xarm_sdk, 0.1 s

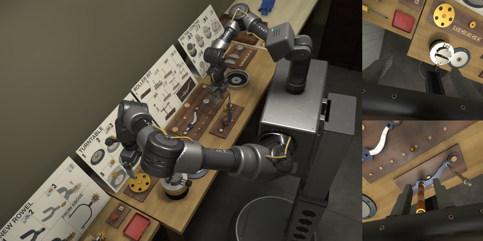R 422 -294 1010, -1 0 -100, -43 -90 1, 40. L 549 315 1230, 0 0 -100, 0 -100 0, 110. Base. Camera 34 868 2261, 32 -58 -75, -93 -36 -12
right.set_servo_cartesian([421.6, -293.6, 1009.6, 179.6, 0.3, -25.8])
right.set_gripper_position(308)
left.set_servo_cartesian([549.0, 314.9, 1230.3, -180.0, 0.0, 0.0])
left.set_gripper_position(850)
base.move(0.0, 0.0, 0.0)

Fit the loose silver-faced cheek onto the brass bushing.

right.set_servo_cartesian([455.3, -273.2, 990.1, 179.8, 0.1, 2.2])
left.set_servo_cartesian([549.0, 315.3, 1229.9, -180.0, 0.1, 0.0])
